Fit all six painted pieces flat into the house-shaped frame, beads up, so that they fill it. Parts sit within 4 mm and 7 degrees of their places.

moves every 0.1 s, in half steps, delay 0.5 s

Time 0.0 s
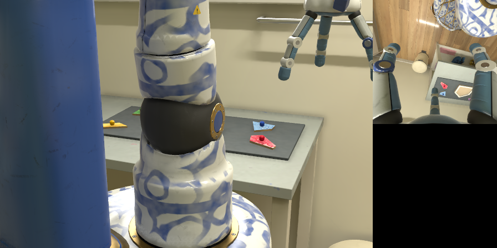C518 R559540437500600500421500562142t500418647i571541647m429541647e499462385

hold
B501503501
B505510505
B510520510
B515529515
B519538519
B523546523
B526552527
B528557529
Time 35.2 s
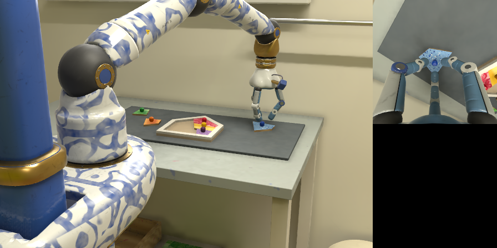C518 R557604579500600500401500512030t500477647i520511646m480511647e502513526

R499508504
R500518506
R501522504
R500520500t500503500i498499500m503498500
R498514499t500505500i496498500m505497500
R500508500t500505500
Rt500505500i496498500m505497500
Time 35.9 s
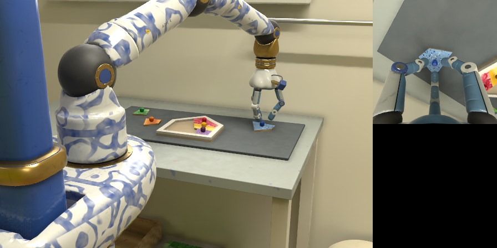C518 R557605579500600500401500512030t500477647i520511646m480511647e502515526

Rt500505500i496497500m505497500
R500500500t500505500i496497500m505497500
Rt500505500i496497500m506497499
Rt500501500i495498500m501500499
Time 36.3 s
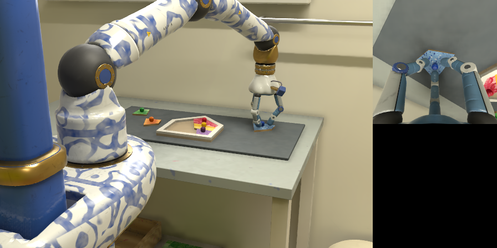C518 R557609580500600500401500512023t500481647i518510647m483509647e503516527

Rt500503498i496498498m505497497
Rt500509495i489494493m513493492
R500492500t500515492i483490489m520489488
R498482499500502500500t500512494i486492492m516491491e495492503
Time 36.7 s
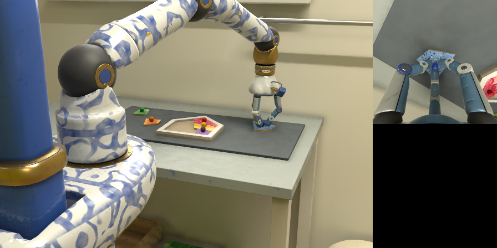C518 R557609580500600500401500512013t500486647i514508647m488507648e503516527

R494470500500510500500e487482502
R485464502499522502500e481476500
R473464500499538502500
R461470503500554500500t500512494i485492491
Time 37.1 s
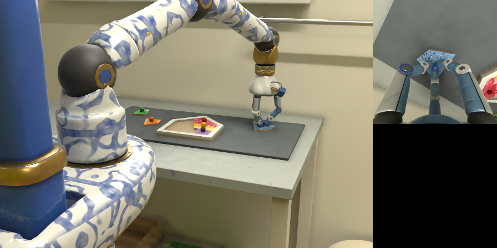C518 R557608580500600500401500512009t500488646i512507646m489506646e503516527

R453478502500568500500t500513493i483491490m518490489
R447484502499576502500t500515492i482490488m519488487
R445490502499580502500i481489487m520488486
R445496502497580501500
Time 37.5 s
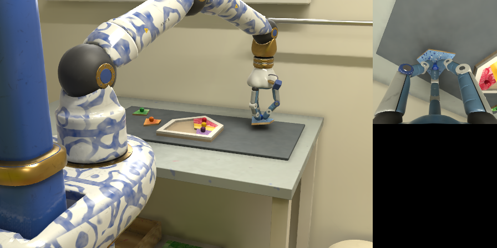C518 R553601580500600500406500533010t500488646i512507646m489506647e499511527

R445500502497580503500m520488487
R444500504499580502500e449486516
R444500504499580502500e445486516
R444500504499580502500
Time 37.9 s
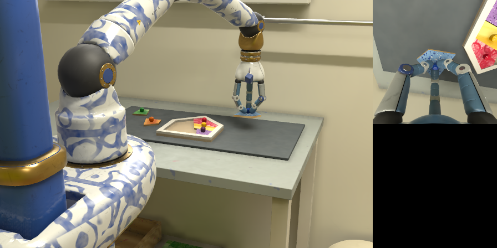C518 R543598580501600501432500574009t500488646i512506646m489506646e489502528

R447500502497580501500
R445500502497582501500
R445500502497582501500
R445500502499580502500
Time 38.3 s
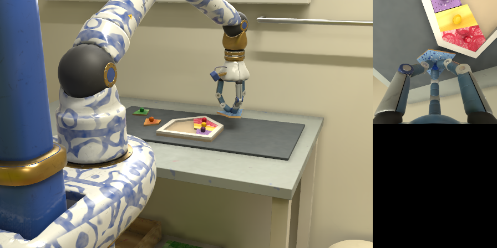C518 R530598581500600501493499600009t500488646i512506646m490506646e478499531

R445498502499580502500
R445498502497580501500e443500507
R445500502497580501500e441504507
R447502502497578501500
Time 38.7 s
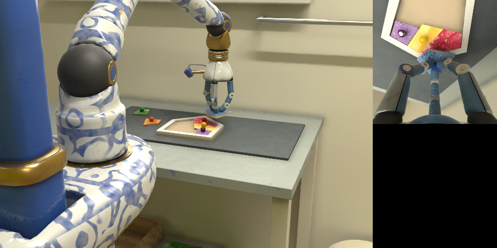C518 R518598581500600500551500586009t500488646i512506646m490506646e467496533

R454500500498570499500
R460500500498560499500
R470504501500544500500
R480508502500528500500
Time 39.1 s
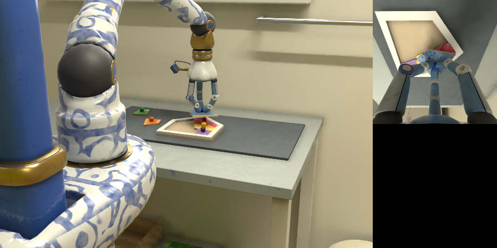C518 R508598582500600500587500549009t500488646i512506646m490506646e456496534

R487514500499516502500
R494514500499508502500
R498508499500504500500
hold
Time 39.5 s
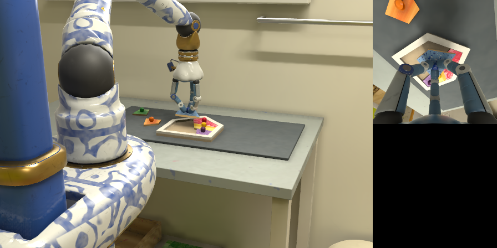C518 R499598582500600500600500506009t500488646i512506646m490506646e447496534

R500500500
hold
R500500500
hold
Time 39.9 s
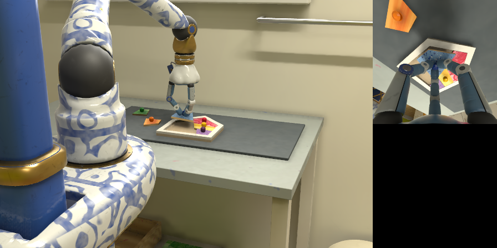C518 R497601582500600500600500498009t500488646i512506646m490506646e446497535

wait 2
R501510498498500499500
R501518496494500498500
R501520498
R501516498
